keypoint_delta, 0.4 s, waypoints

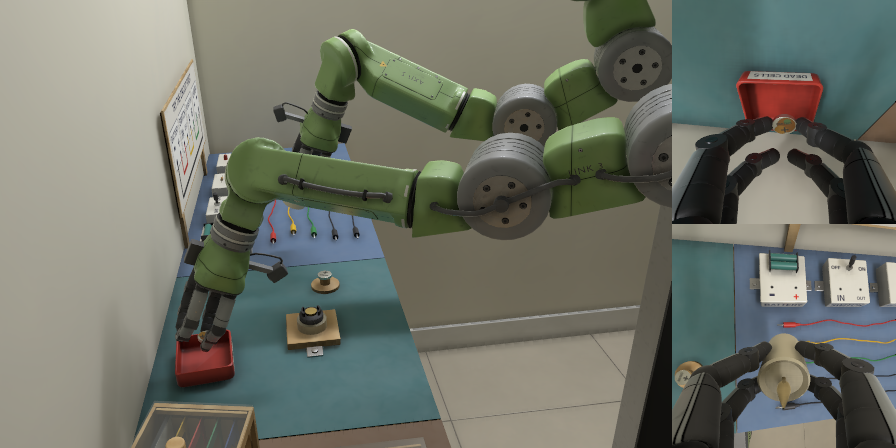R -88 432 1061, -38 92 12, -8 -16 98, 22, tips 19 -19 145, 18 19 146, -18 21 145, -18 -21 145. L -225 504 699, -44 89 -9, 21 0 -98, 20, tips 18 18 147, 18 -18 147, -18 -12 145, -18 12 145. Base. Camera 569, -2 44 90, 100 5 0

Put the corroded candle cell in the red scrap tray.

R500500500498498514501502485t499530484i503455470m503454469r503546469 L497525501496500514503500485t500495499i500506498m500499500r500501500 B500500500
